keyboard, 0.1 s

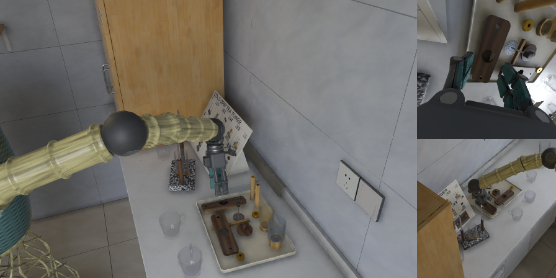R 4 904 1082, 7 95 -31, 24 -32 -92, 61. Camera 1775, -2 53 85, 100 4 0

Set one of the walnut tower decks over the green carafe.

> f4 s2
